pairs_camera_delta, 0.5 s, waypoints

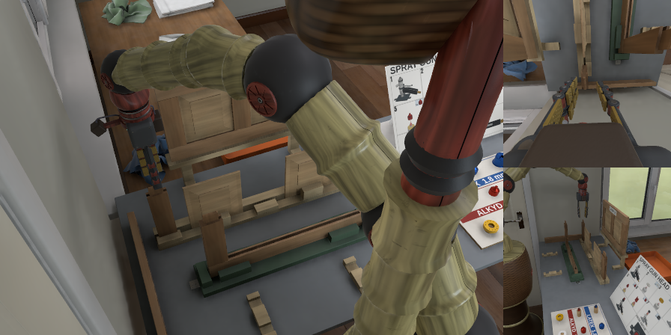R -224 15 1079, 5 70 71, 36 65 -67, 41. Camera 1841, -4 -69 -72

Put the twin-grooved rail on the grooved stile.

position x=-7 y=-3 z=+5 rotation rx=+0.5 ry=-0.4 rz=+0.4
